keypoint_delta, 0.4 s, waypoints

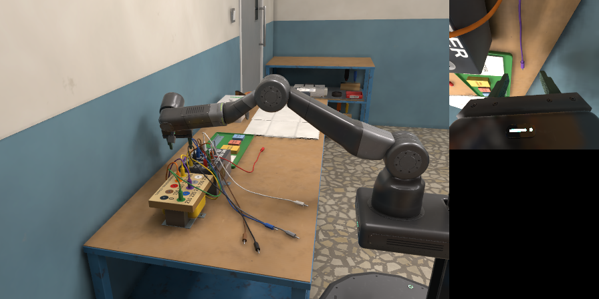R -188 541 1379, 2 87 50, -100 1 2, 66. Base. Camera 628, -1 38 93, 100 3 0

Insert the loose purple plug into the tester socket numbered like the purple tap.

R500507500498500500498499501
